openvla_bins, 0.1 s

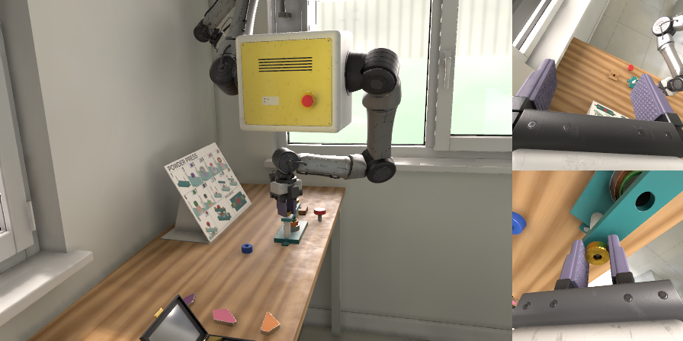R 102 134 1526, 4 97 25, 83 -17 54, 27. L -56 -466 1846, 84 51 15, 2 25 -97, 94. Base. Camera 620, -4 -97 -25

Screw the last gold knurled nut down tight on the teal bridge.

128 128 128 130 170 139 49 128 128 128 128 128 128 255 128 128 128
